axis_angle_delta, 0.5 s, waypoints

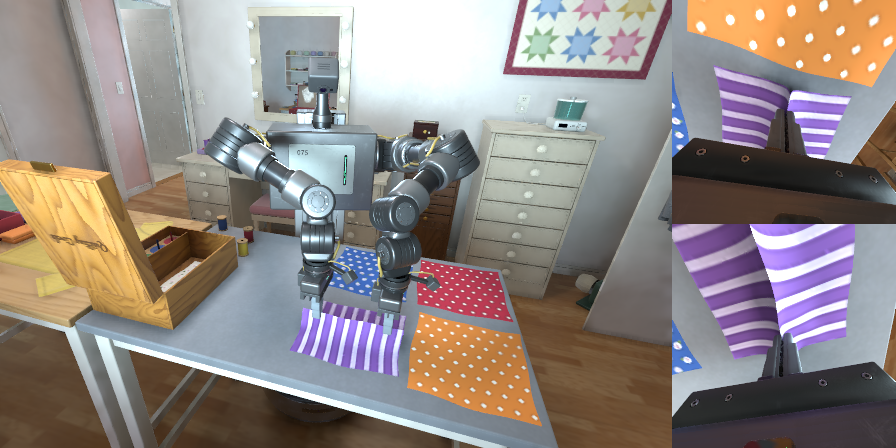R 550 -16 43, 1 0 -100, 94 -33 0, 2. L 607 150 42, 0 0 -100, 94 -33 0, 2. Base. Camera 1205 -27 590, -90 7 -42, 6 100 3

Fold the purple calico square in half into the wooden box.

right position: 0.0 0.0 7.6; rotation: -0.18 0.98 0.03 0.4; gripper: 0.0
left position: 0.0 0.0 7.6; rotation: 0.84 0.47 0.28 0.1; gripper: 0.0
base: 0.0 0.0 0.0
